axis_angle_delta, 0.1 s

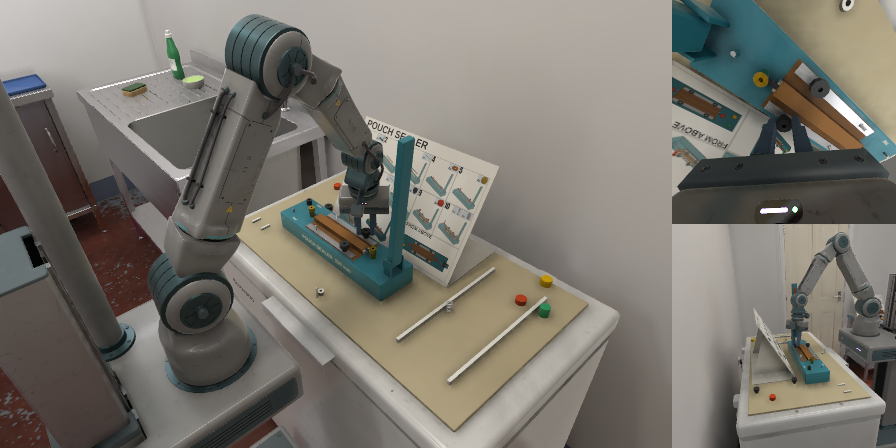R 510 87 98, 12 12 -99, -71 71 0, 21. Base. Camera -73 -601 764, 48 66 -58, 78 -62 -6

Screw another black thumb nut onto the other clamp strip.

position: 0.0 0.0 -0.1; gripper: 3.6
base: 0.0 0.0 0.0
